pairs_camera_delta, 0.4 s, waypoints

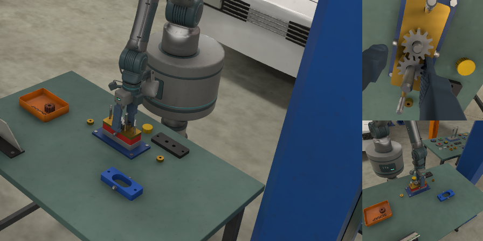R -186 9 1886, -12 82 55, 63 -37 68, 52. Base. Camera 1170, 12 -82 -56

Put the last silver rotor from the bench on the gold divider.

position x=+4 y=-9 z=-2 rotation rx=+0.3 ry=+0.0 rz=+0.0 | base forward=+0 left=-1 turn_left=+0.0
